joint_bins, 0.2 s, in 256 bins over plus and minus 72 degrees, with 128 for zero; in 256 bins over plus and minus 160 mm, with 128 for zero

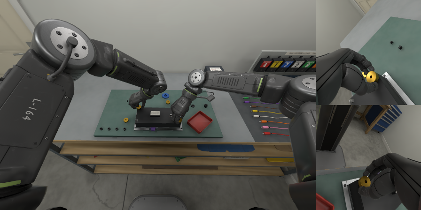R joints 91 36 -107 90 129 -70 -91, 455 -101 92, 1 0 -100, -67 74 -1, 22, tips 12 22 105, 20 56 105, 5 56 106, -9 36 47, -18 36 43. L joints 112 -1 -140 83 105 -80 151, 533 98 92, 0 1 -100, -13 -99 -1, 21, tips 12 -21 104, 21 -55 105, 6 -56 105, -8 -36 47, -18 -35 43. Torso joints 746. Base. Head 0 49. Camera 134 -1 563, 66 0 -75, 0 -100 0

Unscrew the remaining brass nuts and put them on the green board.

132 136 123 140 124 150 156 77 128 126 128 128 130 128 128 130 128 128 128 128 128 128 128 132 132 127 142 110 139 117 78 128 130 128 128 127 128 128 126 128 128 128 128 128 128 128 127 128 128 128 128 128
